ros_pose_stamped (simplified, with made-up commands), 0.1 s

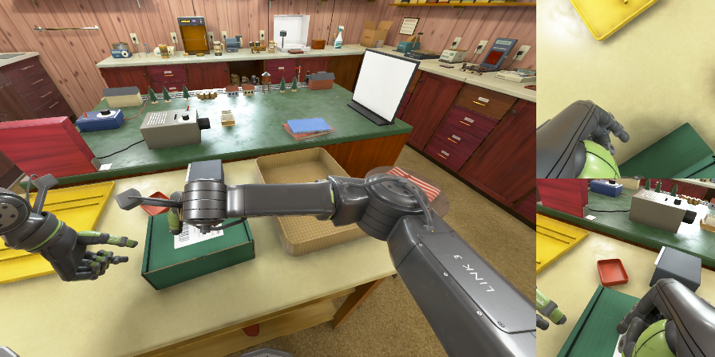R 336 286 113, -21 40 -89, 88 47 0, 0, tips 21 44 80, 16 55 127, 6 43 75, -10 40 66, -22 39 60. L 276 383 80, 38 -68 -62, 30 -54 78, 29, tips 15 -15 125, 15 -75 126, 6 -43 75, -10 -40 66, -21 -39 60. Base. Head 10 41. Camera 104 18 511, 74 12 -66, 17 -99 0
right_pose: {position: {x: 0.3359, y: 0.2857, z: 0.1132}, orientation: {x: -0.502, y: -0.833, z: -0.120, w: 0.200}}
right_gripper: {position: 0.0000}
right_thumb: {thumb_x: 0.0212, thumb_y: 0.0439, thumb_z: 0.0803}
right_index: {index_x: 0.0161, index_y: 0.0549, index_z: 0.1265}
right_middle: {middle_x: 0.0059, middle_y: 0.0433, middle_z: 0.0746}
right_ring: {ring_x: -0.0102, ring_y: 0.0404, ring_z: 0.0661}
right_little: {little_x: -0.0222, little_y: 0.0387, little_z: 0.0601}
left_pose: {position: {x: 0.2759, y: 0.3832, z: 0.0796}, orientation: {x: 0.871, y: 0.228, z: 0.110, w: 0.422}}
left_gripper: {position: 0.0288}
left_thumb: {thumb_x: 0.0146, thumb_y: -0.0154, thumb_z: 0.1253}
left_index: {index_x: 0.0152, index_y: -0.0751, index_z: 0.1261}
left_middle: {middle_x: 0.0063, middle_y: -0.0434, middle_z: 0.0746}
left_ring: {ring_x: -0.0097, ring_y: -0.0399, ring_z: 0.0660}
left_little: {little_x: -0.0211, little_y: -0.0387, little_z: 0.0599}
base: {forward: 0.0000, left: 0.0000, turn_left: 0.000}
head: {pan: 0.168, tilt: 0.719}

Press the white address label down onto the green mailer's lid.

right_pose: {position: {x: 0.3425, y: 0.2685, z: 0.1372}, orientation: {x: -0.503, y: -0.833, z: -0.119, w: 0.200}}
right_thumb: {thumb_x: 0.0209, thumb_y: 0.0438, thumb_z: 0.0799}
right_index: {index_x: 0.0171, index_y: 0.0489, index_z: 0.1245}
right_middle: {middle_x: 0.0061, middle_y: 0.0438, middle_z: 0.0748}
right_ring: {ring_x: -0.0099, ring_y: 0.0396, ring_z: 0.0667}
right_little: {little_x: -0.0222, little_y: 0.0387, little_z: 0.0603}
left_pose: {position: {x: 0.2530, y: 0.3955, z: 0.1115}, orientation: {x: 0.871, y: 0.228, z: 0.110, w: 0.422}}
left_gripper: {position: 0.0475}
left_thumb: {thumb_x: 0.0152, thumb_y: -0.0036, thumb_z: 0.1246}
left_index: {index_x: 0.0153, index_y: -0.0888, index_z: 0.1258}
left_middle: {middle_x: 0.0063, middle_y: -0.0432, middle_z: 0.0740}
left_ring: {ring_x: -0.0097, ring_y: -0.0398, ring_z: 0.0658}
left_little: {little_x: -0.0208, little_y: -0.0387, little_z: 0.0599}
head: {pan: 0.168, tilt: 0.717}
